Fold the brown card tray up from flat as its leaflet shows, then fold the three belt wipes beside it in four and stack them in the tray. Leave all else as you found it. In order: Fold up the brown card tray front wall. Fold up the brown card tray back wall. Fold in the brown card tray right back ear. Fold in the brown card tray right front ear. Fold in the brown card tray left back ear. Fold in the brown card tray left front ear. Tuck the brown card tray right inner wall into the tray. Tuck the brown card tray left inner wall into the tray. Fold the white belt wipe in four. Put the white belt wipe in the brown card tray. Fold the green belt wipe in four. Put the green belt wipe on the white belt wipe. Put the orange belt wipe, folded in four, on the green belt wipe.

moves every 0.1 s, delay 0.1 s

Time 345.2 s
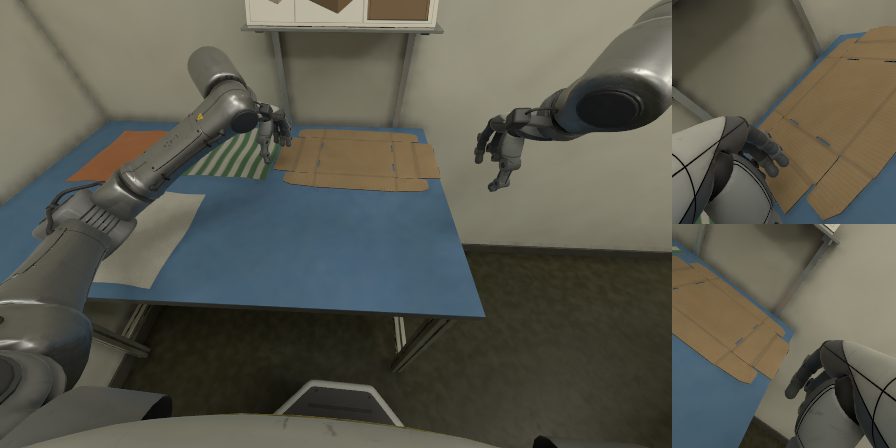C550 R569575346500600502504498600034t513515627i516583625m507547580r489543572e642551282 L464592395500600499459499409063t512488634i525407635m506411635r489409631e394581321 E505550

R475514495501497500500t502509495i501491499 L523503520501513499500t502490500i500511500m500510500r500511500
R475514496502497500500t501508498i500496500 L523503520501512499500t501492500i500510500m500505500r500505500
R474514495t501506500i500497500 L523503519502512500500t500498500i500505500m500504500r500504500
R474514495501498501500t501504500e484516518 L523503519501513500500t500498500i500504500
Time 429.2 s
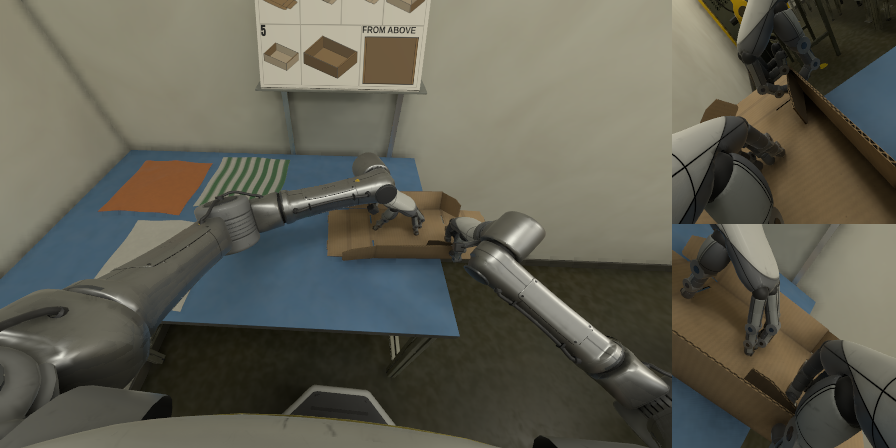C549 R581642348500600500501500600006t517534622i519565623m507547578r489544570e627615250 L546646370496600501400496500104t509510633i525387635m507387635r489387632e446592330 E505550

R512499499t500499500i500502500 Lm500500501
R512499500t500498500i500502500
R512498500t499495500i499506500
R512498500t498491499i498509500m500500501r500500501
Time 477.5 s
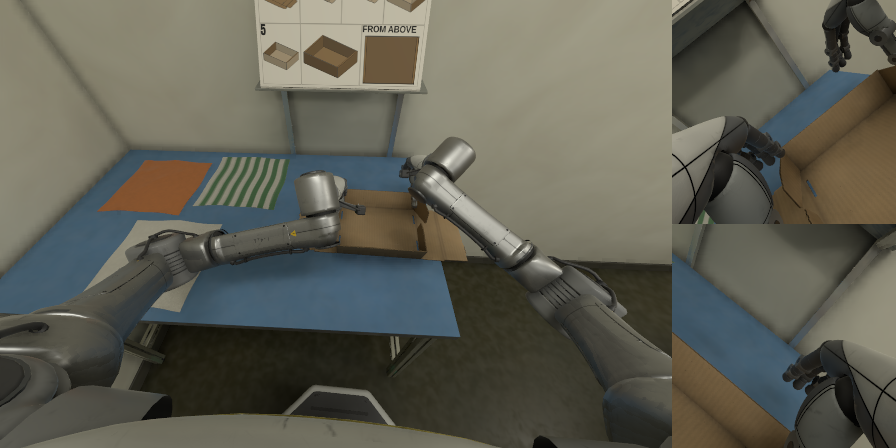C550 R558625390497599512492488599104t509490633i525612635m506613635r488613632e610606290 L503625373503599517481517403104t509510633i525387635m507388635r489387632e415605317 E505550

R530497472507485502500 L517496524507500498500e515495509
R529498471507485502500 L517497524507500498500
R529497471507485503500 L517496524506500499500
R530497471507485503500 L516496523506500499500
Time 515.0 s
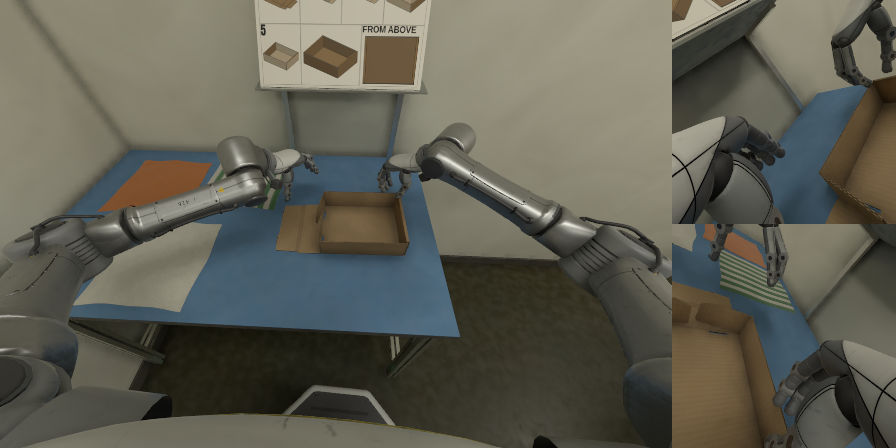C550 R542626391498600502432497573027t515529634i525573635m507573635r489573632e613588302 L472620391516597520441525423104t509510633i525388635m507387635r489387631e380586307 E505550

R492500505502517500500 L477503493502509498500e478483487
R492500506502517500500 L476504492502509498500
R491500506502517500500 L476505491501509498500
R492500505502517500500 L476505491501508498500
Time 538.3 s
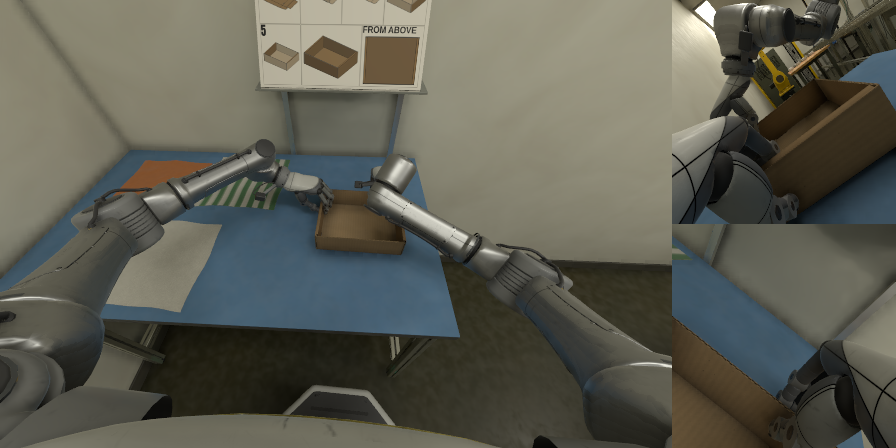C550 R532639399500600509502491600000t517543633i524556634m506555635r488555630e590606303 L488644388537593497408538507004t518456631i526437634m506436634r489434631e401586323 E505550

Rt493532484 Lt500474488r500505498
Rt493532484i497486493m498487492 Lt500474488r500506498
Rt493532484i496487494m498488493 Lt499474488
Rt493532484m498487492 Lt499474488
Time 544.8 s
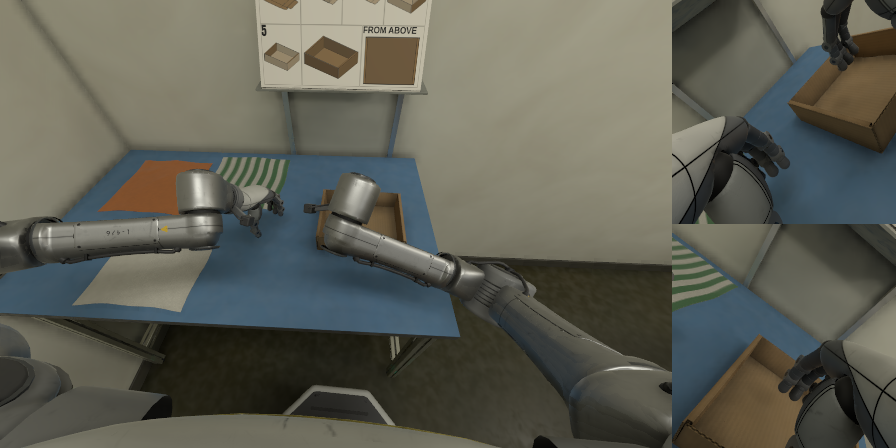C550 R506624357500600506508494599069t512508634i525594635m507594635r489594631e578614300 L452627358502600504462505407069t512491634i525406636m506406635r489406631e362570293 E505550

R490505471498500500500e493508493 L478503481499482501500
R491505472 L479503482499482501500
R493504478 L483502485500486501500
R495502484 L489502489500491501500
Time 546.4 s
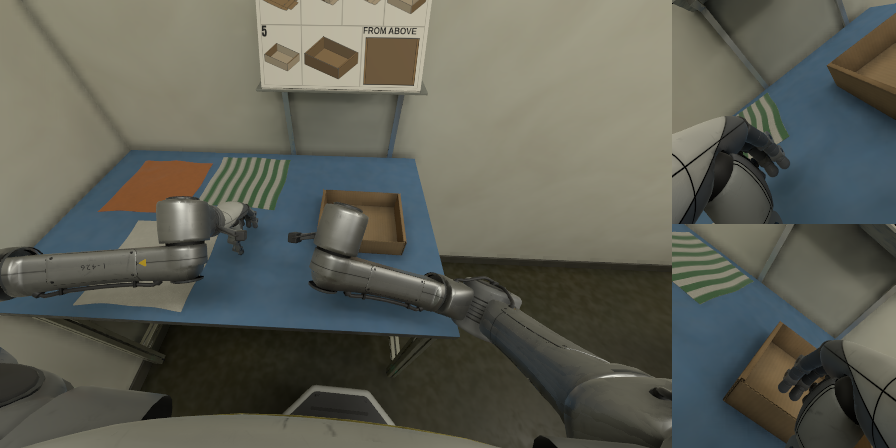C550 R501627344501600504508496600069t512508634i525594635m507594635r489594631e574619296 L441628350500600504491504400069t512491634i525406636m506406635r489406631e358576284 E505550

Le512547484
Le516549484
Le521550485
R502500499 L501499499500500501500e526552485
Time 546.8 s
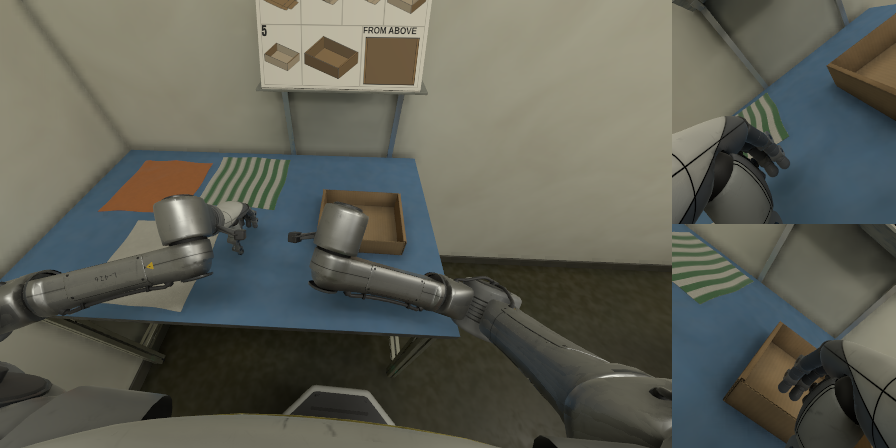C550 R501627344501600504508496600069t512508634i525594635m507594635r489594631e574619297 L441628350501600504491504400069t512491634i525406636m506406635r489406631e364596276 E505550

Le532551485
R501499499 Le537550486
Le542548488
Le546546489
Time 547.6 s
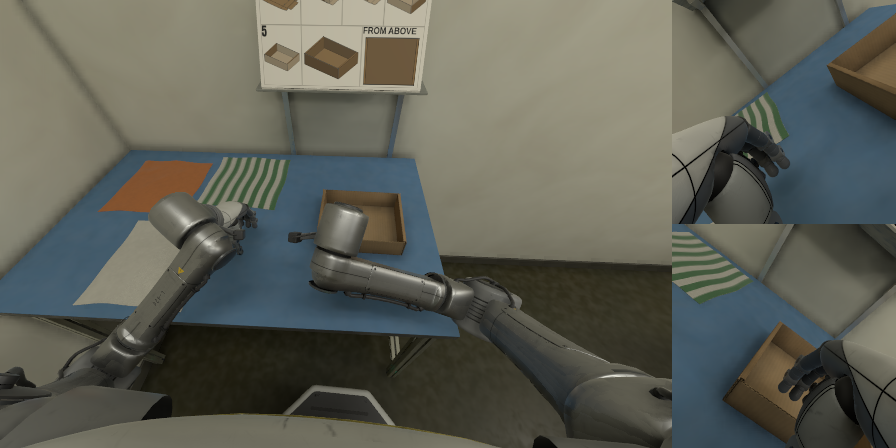C550 R501627344501600504508496600069t512508634i525594635m507594635r489594631e574619297 L441628350501600503491503400069t512491634i525406636m506406635r489406631e401633265 E505550

L501499500
hold
hold
hold
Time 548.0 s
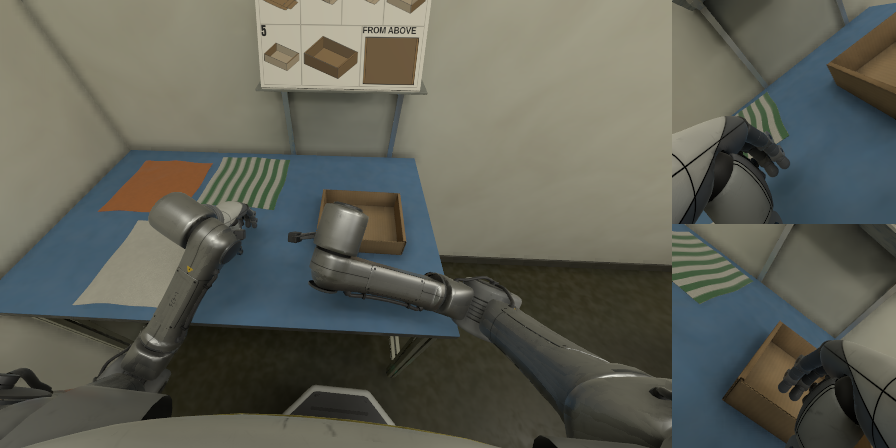C550 R501627344501600504508496600069t512508634i525594635m507594635r489594631e574619297 L441628350500600503491503400069t512491634i525406636m506406635r489406631e404635265 E505550

B500501500
B498506500
L501499499 B495514500
B491524500
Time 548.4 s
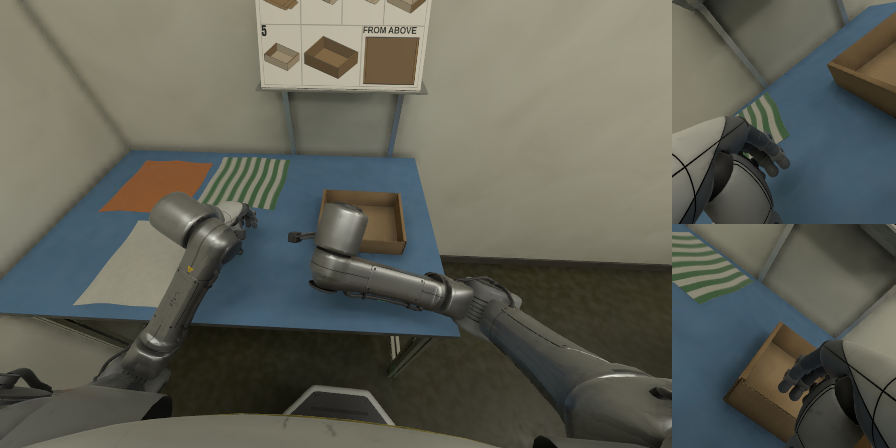C550 R500627344500600504508496600069t512508634i525594635m507594635r489594631e571619296 L441628350500600503491503400069t512491634i525406636m506406635r489406631e402635265 E505550

B488533501
R497499498 B485540501
B483547501
B480554501
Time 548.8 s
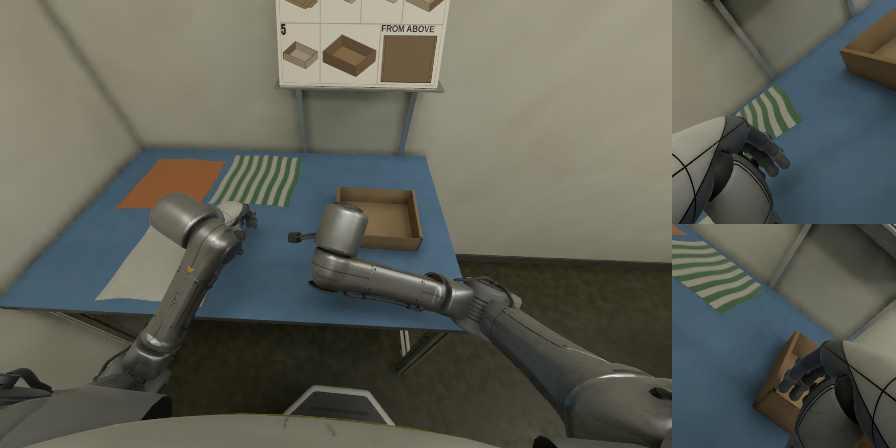C550 R501627344500600504508496600069t512508634i525594635m507594635r489594631e570619296 L441628349500600503491503400069t512491634i525406636m506406635r489406631e401635264 E505550

B479558501
B477562501
B477564501
B476566502
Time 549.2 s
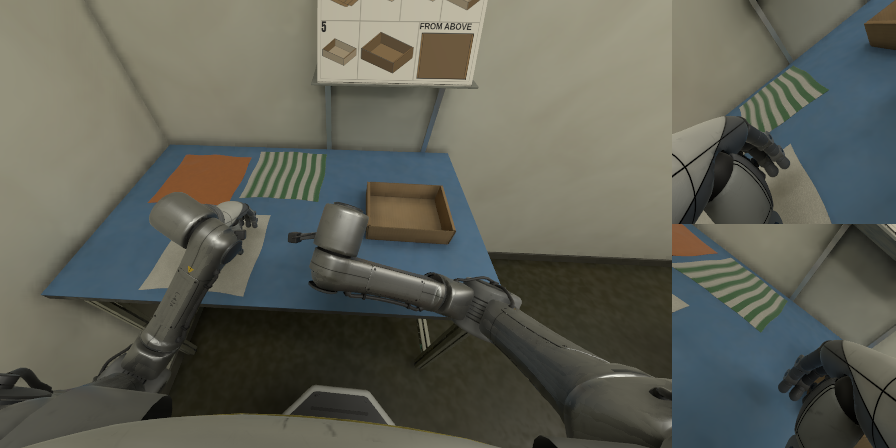C550 R501627344500600504508496600069t512508634i525594635m507594635r489594631e570619296 L441628350500600503491503400069t512491634i525406636m506406635r489406631e400635264 E505550

B476565502
B477563501
B478560501
B480556501
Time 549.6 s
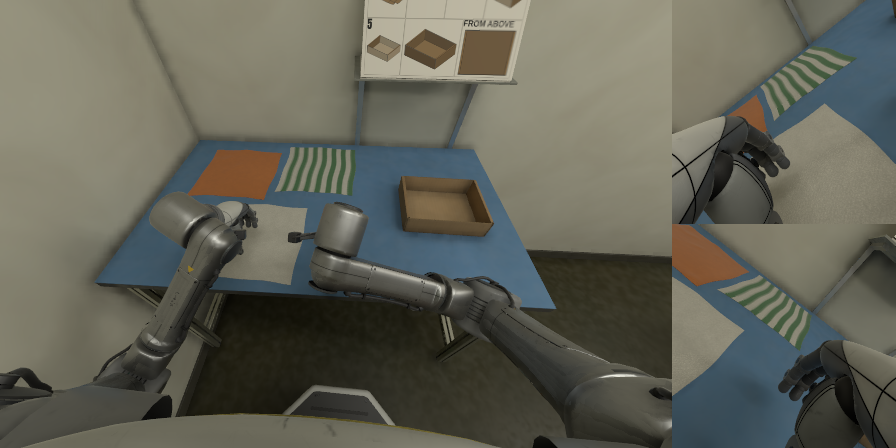C549 R501627344501600504508496600069t512508634i525594635m507594635r489594631e571619296 L441628350500600504491504400069t512491634i525406636m506406635r489406631e402635265 E505550

B482551501
B484544501
B487536501
B490527501
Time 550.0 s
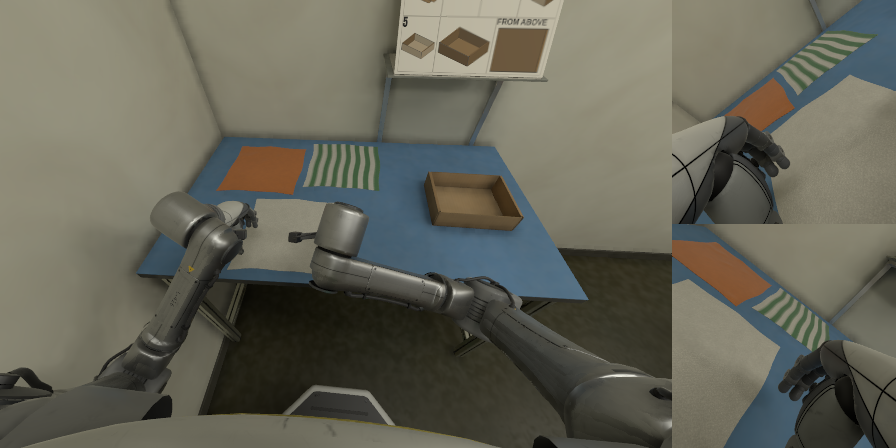C550 R502627344501600504508496600069t512508634i525594635m507594635r489594631e573619296 L442628350501600503491504400069t512491634i525406636m506406635r489406631e404635265 E505550

B493519500
B496510500
hold
hold
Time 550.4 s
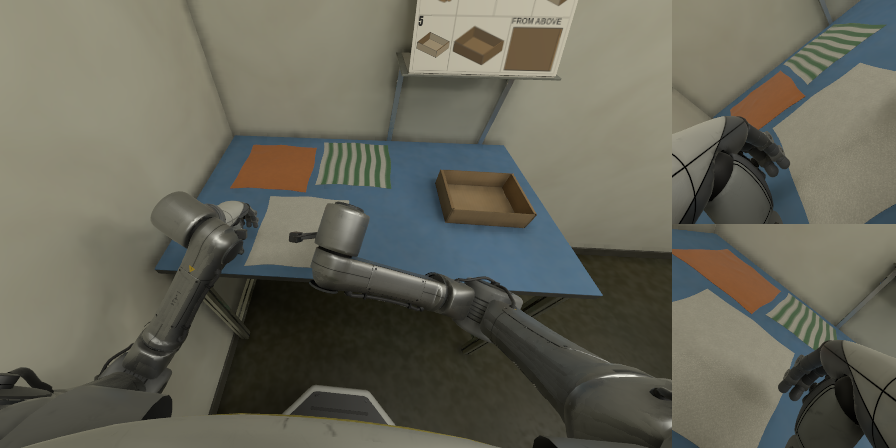C549 R502627345501600504508496600069t512508634i525594635m507594635r489594631e575619297 L442628350500600504491504400069t512491634i525406636m506406635r489406631e406635266 E505550

hold
hold
R499500499i500499500r500499500 L499500499r500501500
R501504499t501504500i500496500m500496500r500496500 L500503499t501496500i500503500m500504500r500504500
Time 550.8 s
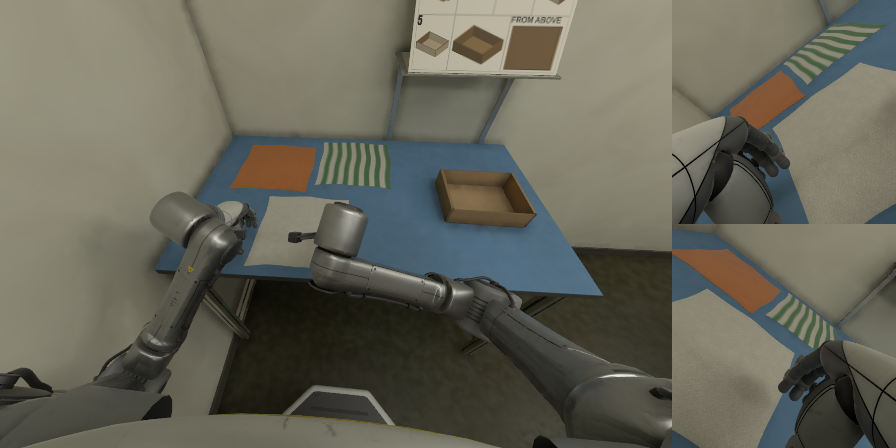C550 R501627344501600504508496600069t512508634i525594635m507594635r489594631e574619297 L441628350500600503491504400069t512491634i525406636m506406635r489406631e404635265 E505550

R502509499t501505500i500495500m500495500r500495500 L501508499t501495500i500507500m500507500r500505500
R502514500i500495500m500495500r500495500 L502512500i500509500m500505500r500505500
R501517500499500500500t501504500i500495500m500495500r500495500 L501515500500500500500t501496500i500504500m500505500r500505500
R500518500t501504500i500495500m500495500r500495500 L500517500499500500500t501496500i500503500m500504500r500505500
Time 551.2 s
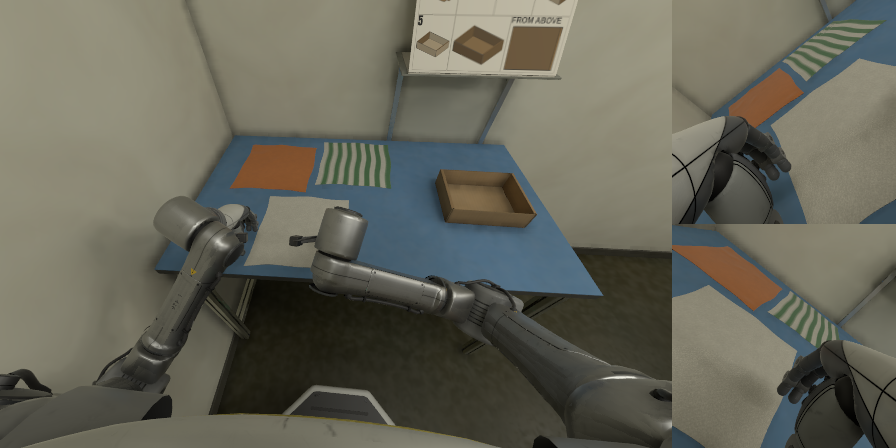C550 R501632345501600504508496600059t512513634i525588635m507588635r489588631e575621294 L441633350500600503491503400058t512487634i525414636m506412635r489411631e404636262 E505550

R500519501t501504500r500497500 L500518500t501496500i500502500
R501519501t500503500m500499500 L501517501i500503500m500501500
R501518500499500501500t501511499i500494499m500496499e505503495 L501516500t500490499i500507499m500503499
R501514499t500501500i500499500m500499500e504502497 L501513500500500500500t500501500i500501500m500501500
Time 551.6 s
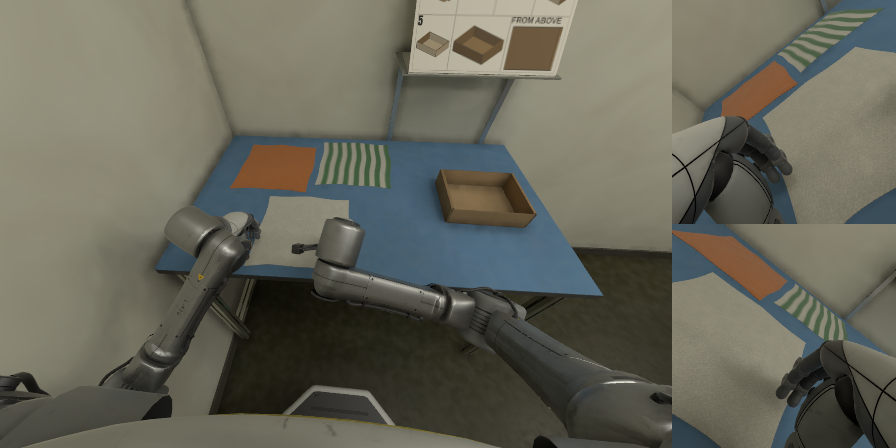C550 R501640345501600503508497600050t513518634i525584635m507584635r489584631e577623291 L441641351500600502491502400050t513482634i525417636m506416635r489415631e405637258 E505550

R501510499i500501500e502501497 L501509500t500501500i500498500
R501505500 L500504499
Lt500501500
hold
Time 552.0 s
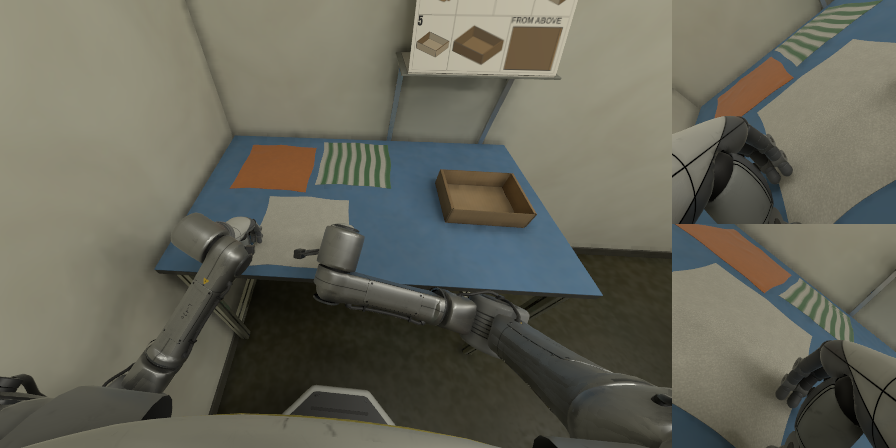C550 R501644346500600502508498600049t513518634i525583635m507583635r489584631e578623290 L441644351500600502491502400049t513482634i525417635m506417635r489415631e405637256 E505550

L501499499
R501500499
R501503499 L502502499
R501505499 L502505500
R501506499 L502506500
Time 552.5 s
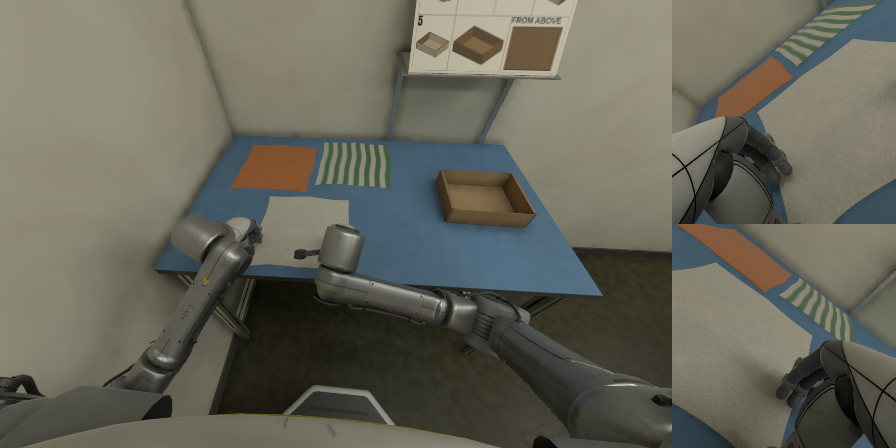C550 R501645346500600502508498600049t513518634i525583635m507583635r489584631e578624290 L441645351500600502491502400049t513482634i525417635m506417635r489415631e405637256 E505550

R501505499 L501505499
R501504499 L501504499500500500500
R501502499 L501502499
R501502499 L501502499
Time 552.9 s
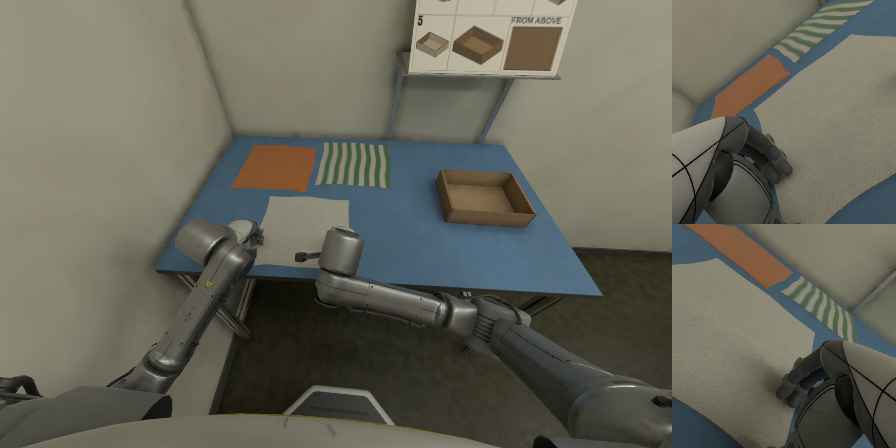C549 R501647346500600502508498600049t513518634i525583635m507583635r489584631e578624289 L442647351500600502491502400049t513482634i525417635m506417635r489415631e406638255 E505550

hold
hold
R501503501500501500500t500503500i500497500m500496500r500497500 L501502500499500500500t500497500i500504500m500504500r500503500
R501503502499501500500t501504500i500496500m500495500r500495500 L501502501t501496500i500505500m500505500r500505500
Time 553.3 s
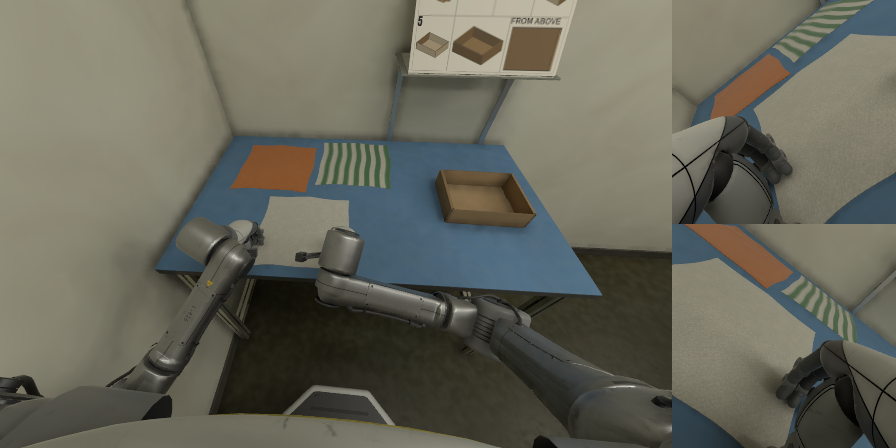C549 R501647346500600501509499600049t513518634i525583635m507583635r489584631e578624290 L442648351500600501491501400049t513482634i525417635m506417635r489416631e406637256 E505550

R501503502498500500500i500496500m500495500r500495500 L501502502499500500500i500505500m500505500
R501503502i500496500m500495500r500495500 L501502502498500500500t501496500i500505500m500505500r500505500
R501503501t501505500i500496500m500495500r500495500 L501502502i500505500m500505500r500505500
R501502501i500496500m500495500r500495500 L501502501t501497500i500505500m500505500r500505500
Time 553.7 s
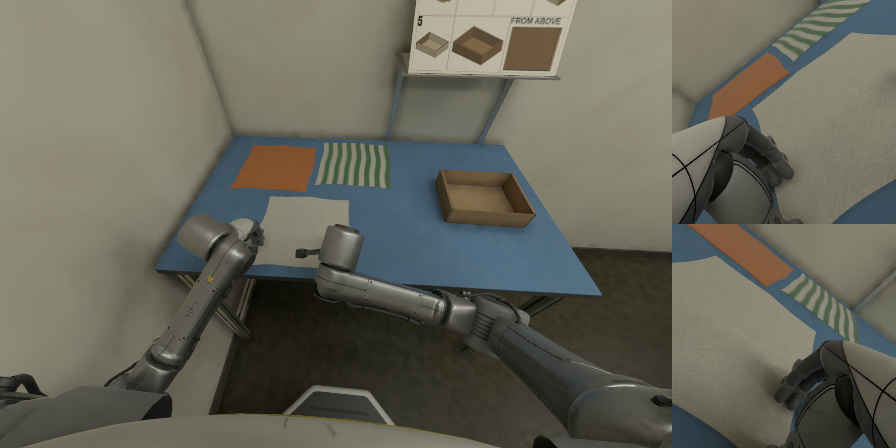C549 R501647347500600500509500600042t513520634i525578635m507578635r489577631e577624290 L442648353500600500491500400039t514478634i525423635m506422635r489423631e406637258 E505550

R501503502t501505500i500496500r500495500 L501502501t501497500i500505500m500505500r500504500
R501503502t501505500i500496500m499495500r500495500 L501502501t501497500i500505500m500505500r500504500
R501503502t500502500i500496500m499495500r500495500 L501502501t501496500i500506500m500505500r500504500
R501503502i500496500m500495500r500495500 L501502501i500506500m500505500r500504500
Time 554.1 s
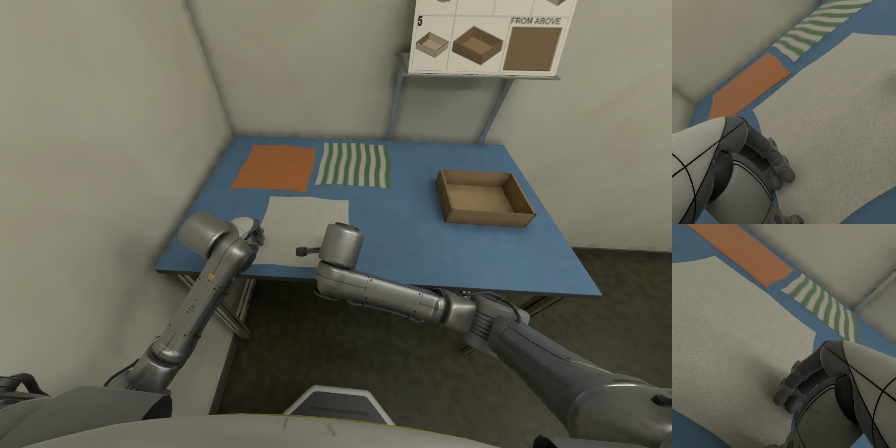C549 R501647348500600500509500600039t513519635i525574635m506574635r489570631e577623291 L442647354500600500491500400031t514474634i525428636m506426636r489428631e406637259 E505550

R501503502i500496500m500495500r500495500 L501502501t501496501i500506500m500505500r500504500
R501503502i500496500m500495500r500495500 L501502501i500507500m500506500r500504500
R501503502i500496500m500495500r500495500 L501503501t501496500i500507499m500506499r500504500
R501503502i500496500m500495500r500495500 L501503501t501494499i500508499m500506499r500504500
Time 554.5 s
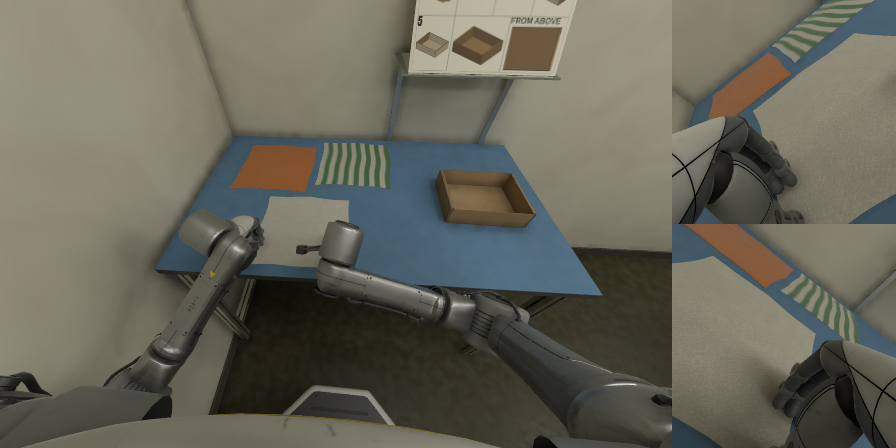C549 R501647350500600500509500600035t513517635i524569635m507569635r489564631e577623291 L442647355500600500491500400022t515471635i525433636m506432636r489433631e406637260 E505550

R501503502i500496500m500495500r500495500 L501503501t501494500i500503499m500505500r500504500
R501503501i500496500m500495500r500495500 L501503501m500504500r500504500
R501503501i500496500m500495500r500495500 L501503501t501496500m500505500r500505500
R501503502i500496500m500495500r500495500 L501502502t501494500m500505500r500505500
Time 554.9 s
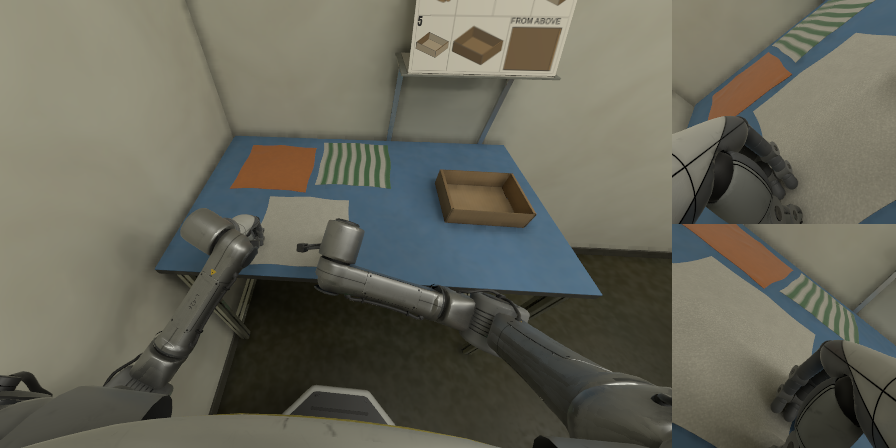C549 R502647351500600500509500600029t513519635i524564635m507564635r489558631e577623292 L442647356500600499491499400014t516467635i525435635m506438635r489439631e406637261 E505550

Ri500496500m500501500r500495500 L501502502t500498500m500505500r500505500
R501503500i500496500m500502500r500495500 L501503502m500505500r500505500
Ri500495500 Lm500505500r500505500
R500503500i500494500 Lt501496499m500505500r500505500
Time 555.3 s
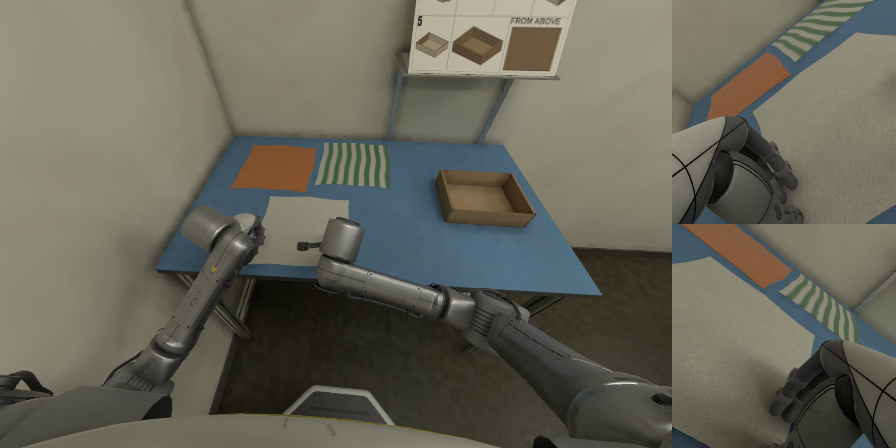C549 R502647352500600500509500600026t514520634i525560636m507565635r489552631e577623292 L442647357500600499491499400013t515469636i525436635m506445636r489445631e406637262 E505550

R500503499t501512498i500496498m500498499r500505500 Lt501492499m500500499r499500500
Rt503528494i498489495m500493498r500505500 Lt503478494i499508498m500503498r500499500
Rt504539487i496481490m499489495r500503500 Lt505464486i498516494m500507496
Rt504534486i496480491m499489496r500499500 Lt506456479i497520491m499510495
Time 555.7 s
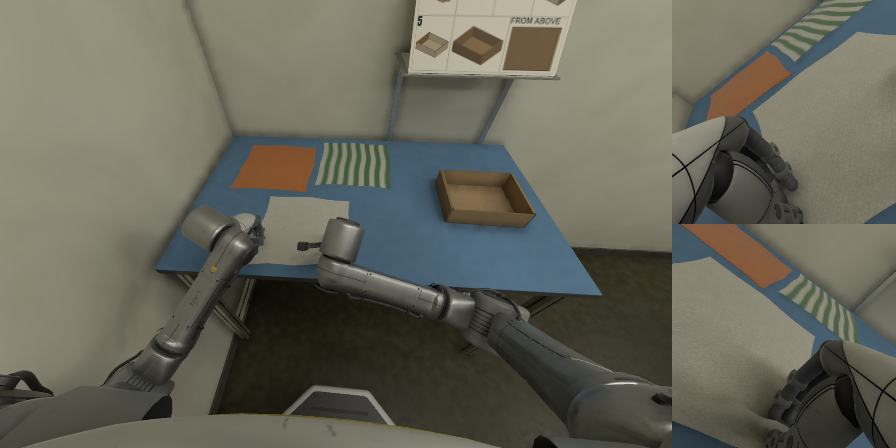C549 R502648351500600500509500600001t517538631i525553633m506559633r489556631e577623292 L442648357500600499491499400000t518453632i524443633m506448634r489446631e407637262 E505550

Rt503529487m499491497r500498500 Lt503471484r500501500
Rt503528487i493483492m500492497r500497500 Lt498510504i501495502m501497502
Rt503529487i494479491m500491497r500497500 Lt498507504i501500502m502496504r500503500
Rt503530486i494478490m500491496 Lt499504504
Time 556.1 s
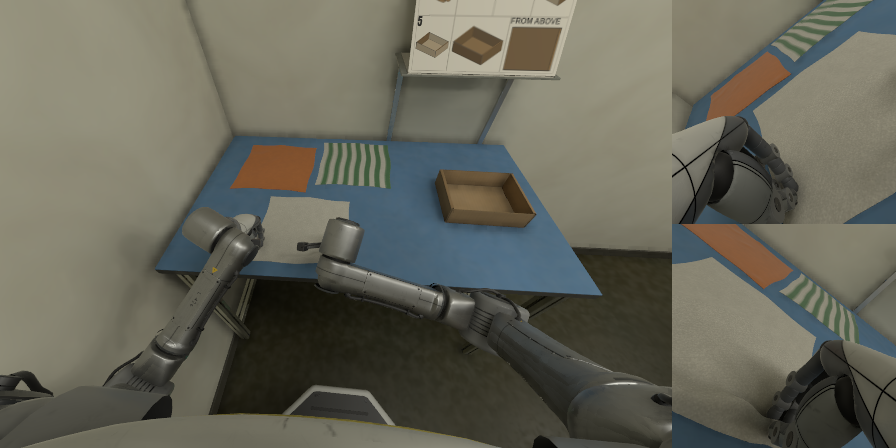C549 R502648351500600500509500600000t517540632i526553635m506556633r489553631e577623292 L442648357500600499491499400000t518453633i524442634m506451633r489447631e407637261 E505550

Rt503531485m499490496 Lt500500502i501501501
Rt504532485i493477489m499490496 Lt500498501i501503501
Rt504533485 Lt500497500i500504500
Rt504533484i493477488m500490495 L501502500i500506499
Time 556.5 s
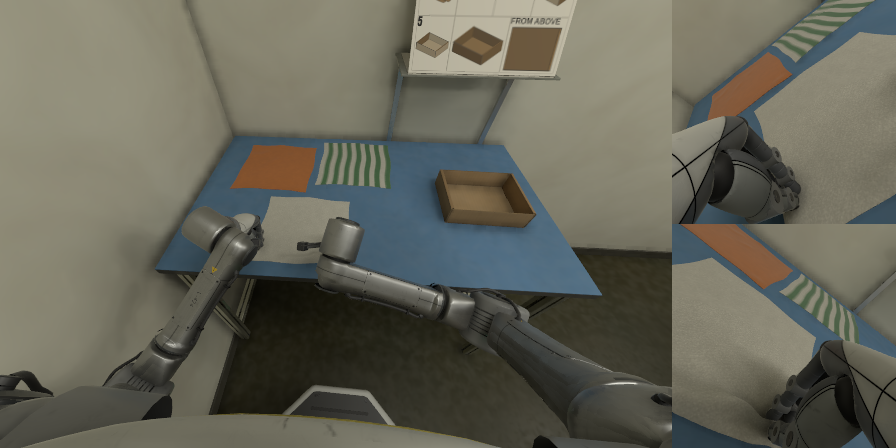C549 R502647352500600500509500600000t517539632i525553635m505554634r489552631e577623292 L442647357500600499491499400000t518453635i525444636m507451635r489449631e407637262 E505550

R501501499t504535484m500489495 L501501500t501488495i498508497m500502499
Rt504535484 L501500499t503473488i496516493m499506497
R501500499t504534484 Lt505461478i493523488m499509494
Rt504535483 L501499499t505463479
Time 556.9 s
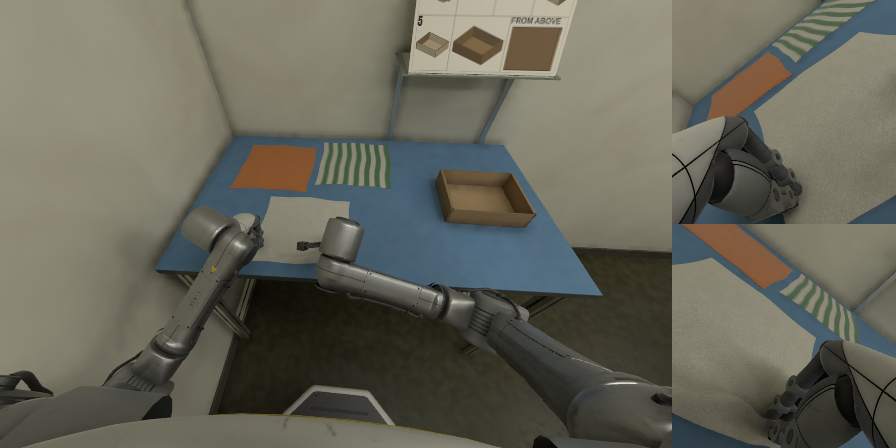C549 R502647351500600500509500600000t517540633i526554636m506553635r489551631e577623292 L442647357500600499491499400000t519449633i527444636m506453633r489449631e407637261 E505550

R501499500t504534483m499489494 L501497499t504466480
R501497500t504535483 L501496500t504468481m500502499
R501495500t504534483m501489494 L501494500t504469481
R501492501t504534483e501495506 L501491501t504469481
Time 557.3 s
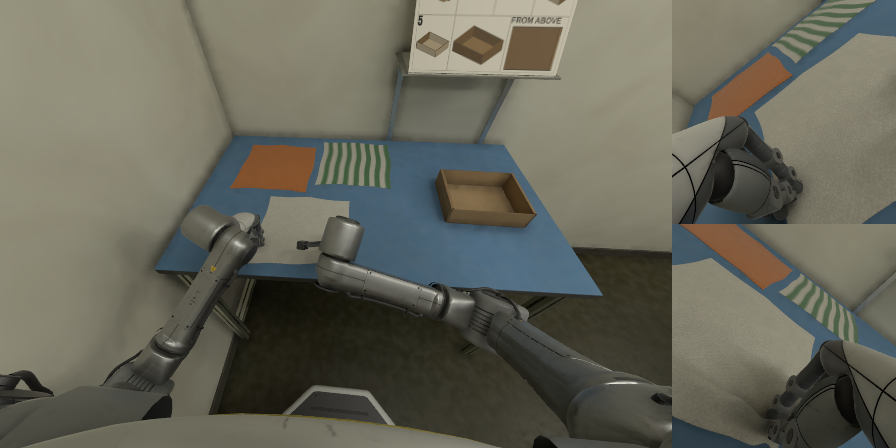C550 R502646351500600499509501600000t517540633i526554636m503552635r489550631e577622292 L442646356500600499491499400000t519446632i528442637m505458630r489449631e406636262 E505550

R501489502t504534483 L501489502t504469481
R501488503t504534483 L501489503t498508502i497503499m501487505r500496500
R501489503t504534483 L501489503
R501493502t504534483 L501492502t499508501i498503499
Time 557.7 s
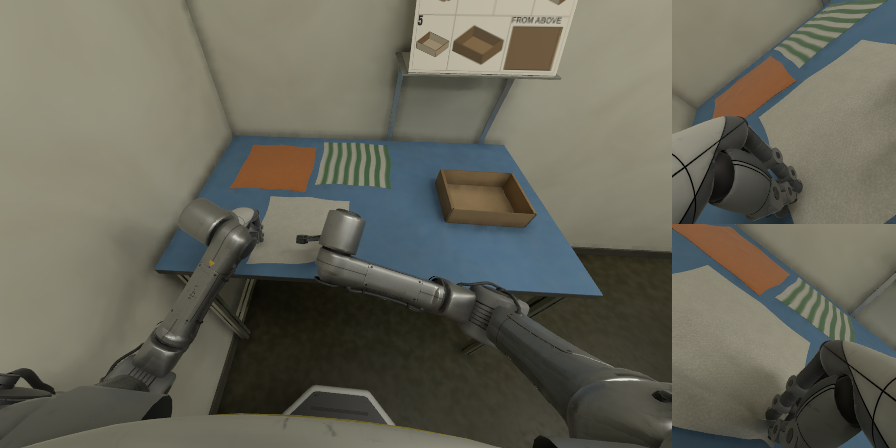C550 R502642353500600500509500600000t517540633i526554636m504553635r489551631e577620294 L442642358500600499491499400000t518450634i527442637m506452632r489446631e407635266 E505550

Rt504534483 Lt500500499i498505498m500494503
Rt504534483
Rt504534483
Rt504534483 Lt500501500i499504499
Rt504534483
Rt504534483 L501499498t499508501i500497501m500488504r500493501
Rt504534483 L501499497t496523502i501483501m500473505r500485501
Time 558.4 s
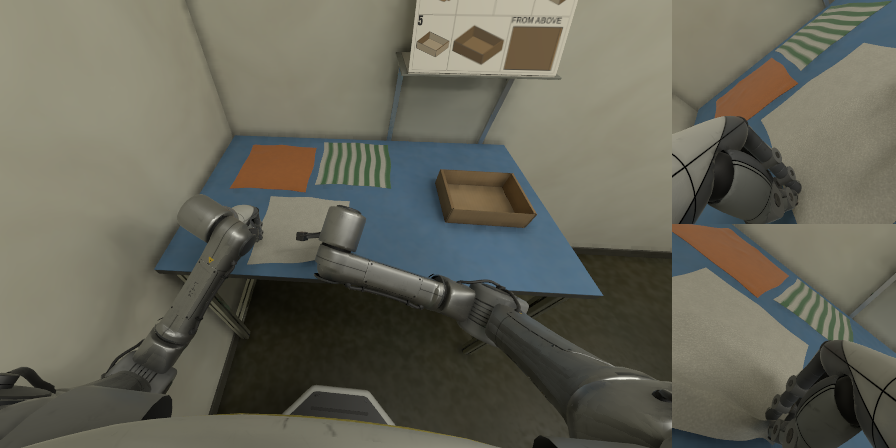C550 R502641353500600500509500600000t517540633i526554636m504553635r489551631e577620295 L442641358500600499491499400000t518451633i526442637m506451632r489445631e407635266 E505550

Rt504534483 L501500496501500500500t494533501i502474501m500465503r500475500
Rt504534483 L501500495t496527500i500476499r500475499
Rt504534483 L501500494502500500500i498486498m500487499
Rt504534483 L501500494
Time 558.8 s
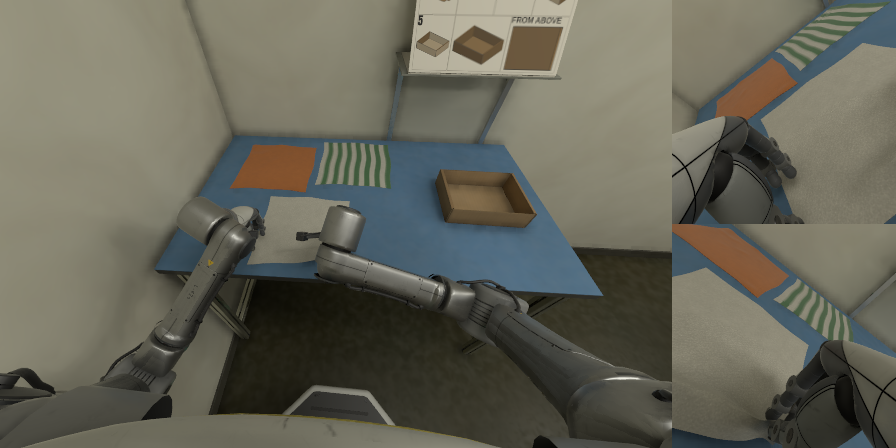C550 R502641353500600500509500600000t517540633i526554636m504553635r489551631e577620295 L442641357500600500491500400051t513483634i527416637m506416636r489417632e406636264 E505550

Rt504534483 L501500494
Rt504534483 L501501494501500500500
Rt504534483 L501502495502500500500t500499500
Rt504534483 L501502495i500501499m501500499
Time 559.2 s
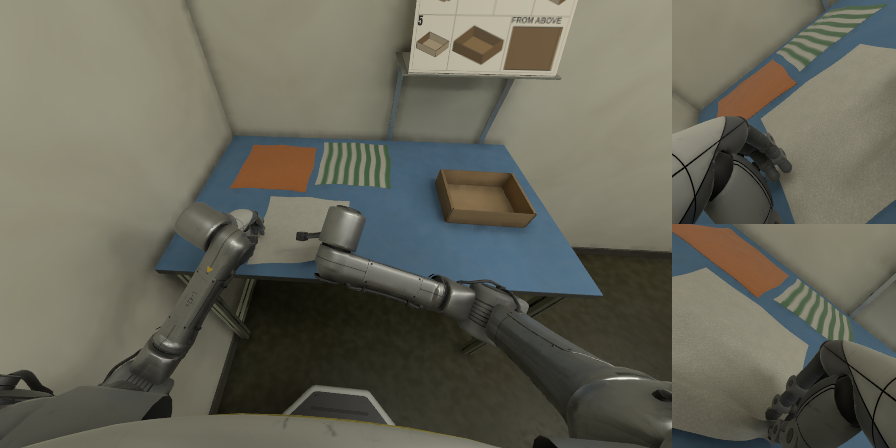C550 R502641353500600499509500600000t517540633i526554636m504553635r489551631e577620295 L442642355500600502491502400057t513486634i525413636m506413636r489413631e406637261 E505550

Rt504534483 L501502495
Rt504534483 L501502496
Rt504534483 L501503496
Rt504534483 L501503497
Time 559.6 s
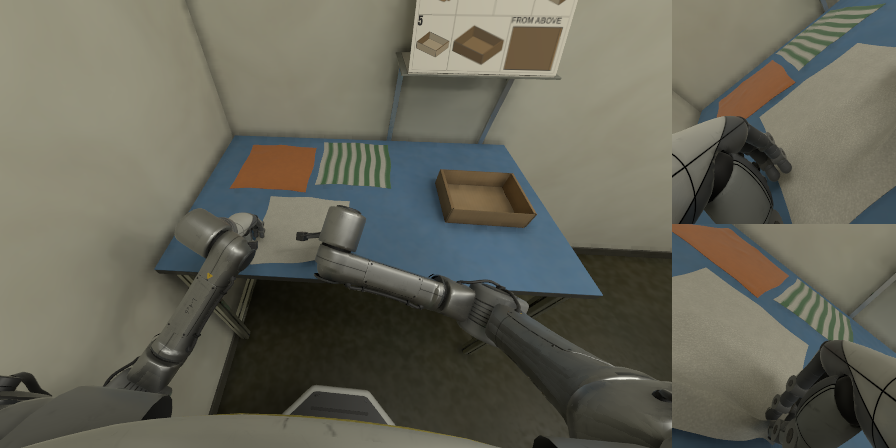C550 R502641353500600500509500600000t517540633i526554636m504553635r489551631e577620295 L443643353500600503491503400056t513485634i525414635m507413635r489413631e406637258 E505550

Rt504534483 L501502498
Rt504534483 L501502498
Rt504534483 L501503498
Rt504534483 L500504499
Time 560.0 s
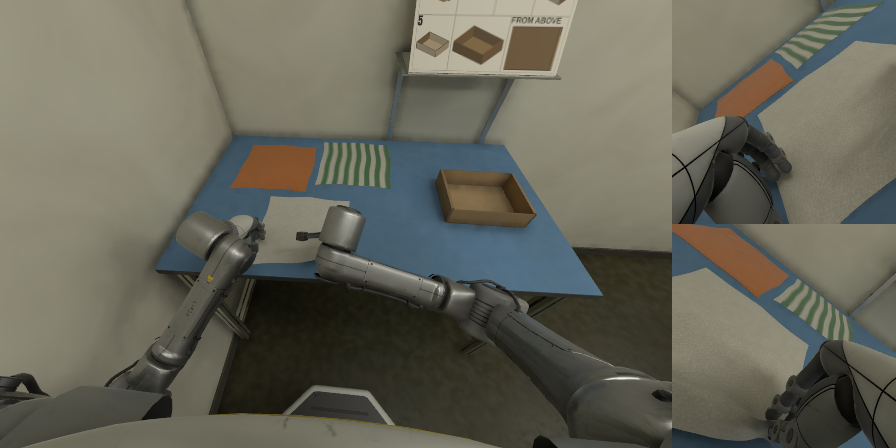C550 R502641353500600500509500600000t517540633i526554636m504553635r489551631e577620295 L443645353500600503491503400056t513485634i525414635m507413635r489413631e406637257 E505550

Rt504534483 L500505499
Rt504534483 L501505499
Rt504534483 L501504499
Rt504534483 L500502499
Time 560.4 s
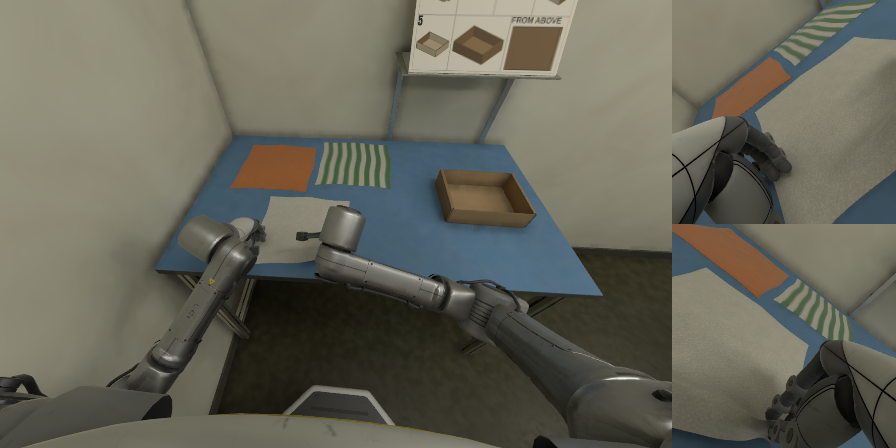C550 R502641353500600500509500600000t517540633i526554636m504553635r489551631e577620295 L443647353500600503491503400056t513485634i525414635m507413635r489413631e407638256 E505550

Rt504534483 L500502499
Rt504534483
R500499499t504534483
Rt504534483
Rt504534483
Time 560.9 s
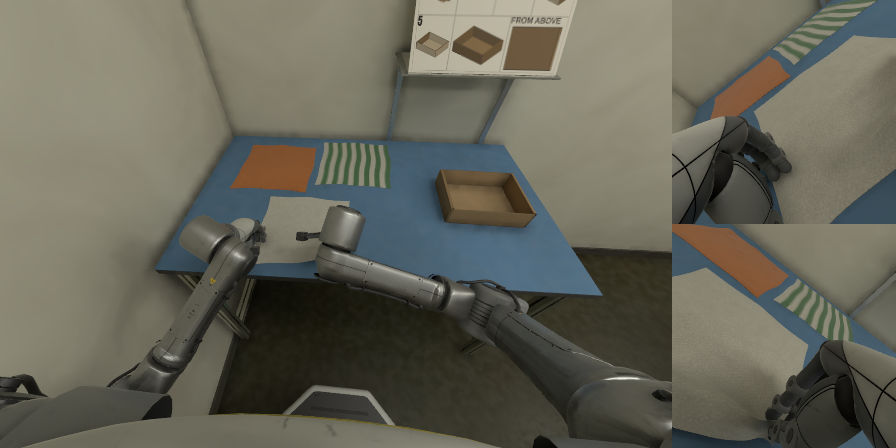C549 R502641353500600500509500600000t517540633i526554636m504553635r489551631e576620295 L443647353500600503491503400056t513485634i525414635m507413635r489413631e407638256 E505550

Rt504534483 Lt500499501
Rt504534483 Li500501500m500501500r500501500
Rt504534483 L500502500t501495500i500505500m500505500r500505500
Rt504534483
Rt504534483 L500502501t501495500i500505500m500505500r500505500
Rt504534483 L501502502i500504500m500504500r500505500
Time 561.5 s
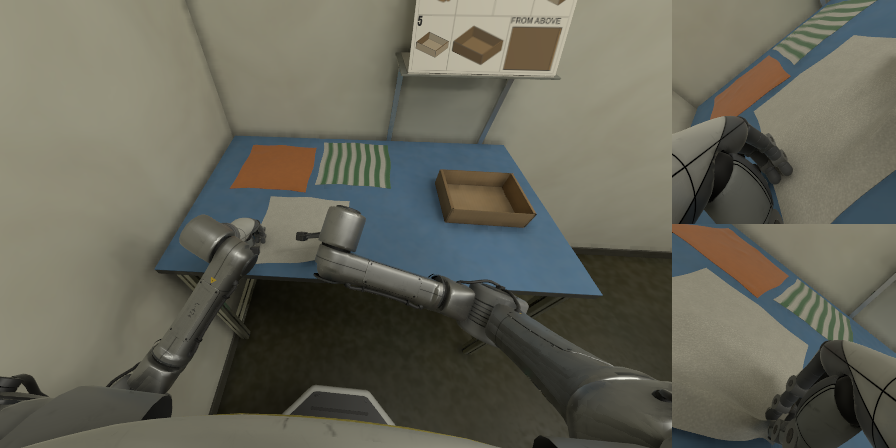C549 R502641353500600500509500600000t517540633i526554636m504553635r489551631e576620295 L443647353500600502491502400051t513486634i525419635m507418635r489418631e407638257 E505550

Rt504534483 L501502503i500504500m500504500r500505500
Rt504534483 L500502503i500504500m500504500r500505500
Rt504534483 L500502503i500504501m500504501r500505500
Rt504534483 L500502503t500498499i500504500m500504500r500505500
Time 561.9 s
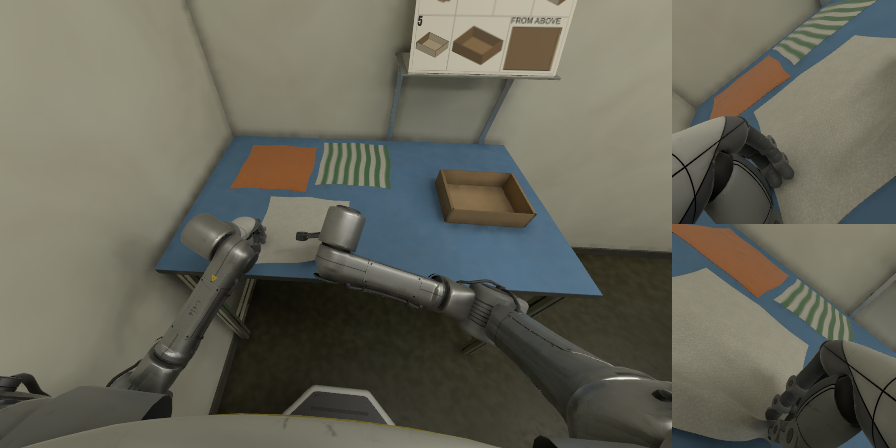C549 R502641353500600500509500600000t517540633i526554636m504553635r489551631e576620295 L443647354500600502491502400049t512488634i525424635m507423635r489424631e407637258 E505550

Rt504534483 L500502503i500505500m500505500r500505500
Rt504534483 L500502503i500506500m500505500r500505500
Rt504534483 L500502502t501496500m500505500r500505500
Rt504534483 L500502501i500505500m500505500r500505500
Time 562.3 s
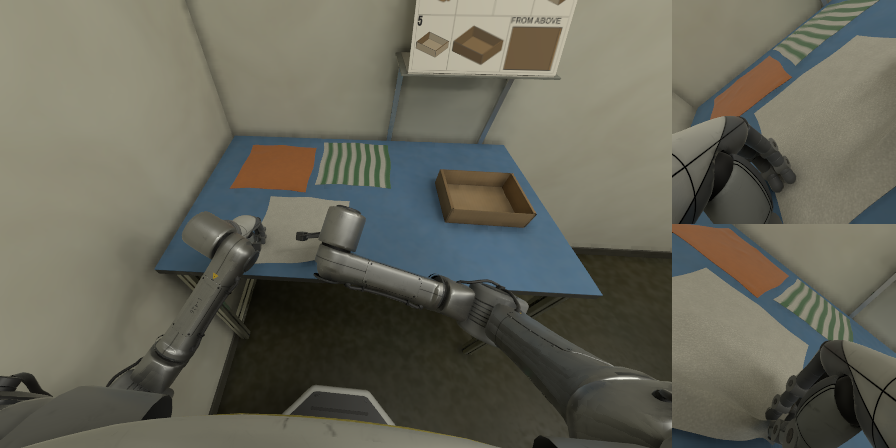C549 R502641353500600500509500600000t517540633i526554636m504553635r489551631e576620295 L443648356500600503491503400045t512490633i525430636m507429635r489431631e407637259 E505550

Rt504534483 L500502501501500500500i500506500m500505500r500505500
Rt504534483 L501502502i500506500m500505500r500505500
Rt504534483 L501502502i500507500m500505500r500505500
Rt504534483 L501502502i500507499m500505500r500505500
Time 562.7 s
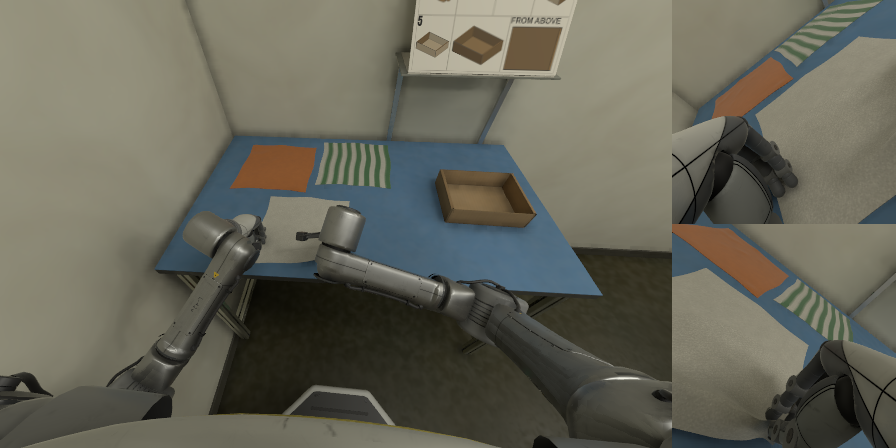C549 R502641353500600500509500600000t517540633i526554636m504553635r489551631e576620295 L443647357500600503491503400039t512491634i525435636m507436635r489437631e407637259 E505550

Rt504534483 Li500508499m500505500r500505500
Rt504534483 L501502501i499508499m500505500r500505500
Rt504534483 L501502501m500506500r500505500
Rt504534483 L501502501i499507499m500506499r500505500
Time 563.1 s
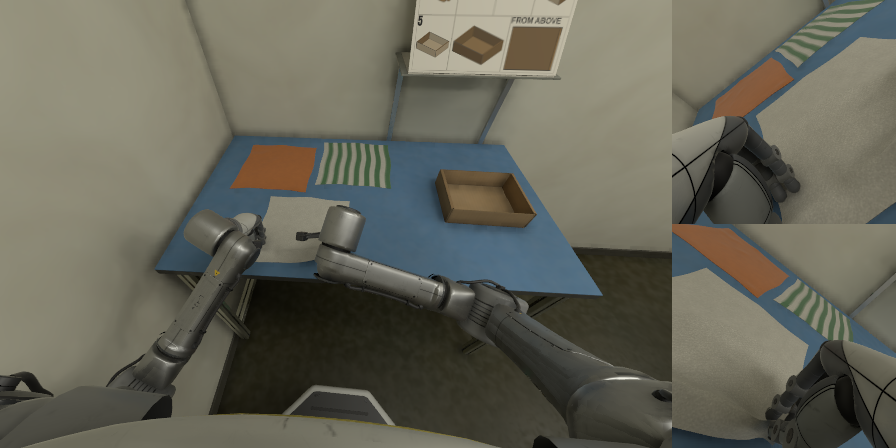C550 R502641353500600500509500600000t517540633i526554636m504553635r489551631e576620295 L443647358500600504491504400032t512490634i525441636m507441636r489444631e407637260 E505550

Rt504534483 L500502501i500507499m500506500r500505500
Rt504534483 L500502501i500505499m500500499
Rt504534483 L501502502t502478498i498507497m499504498
Rt504534483 Lt504463494i496513494m499508496
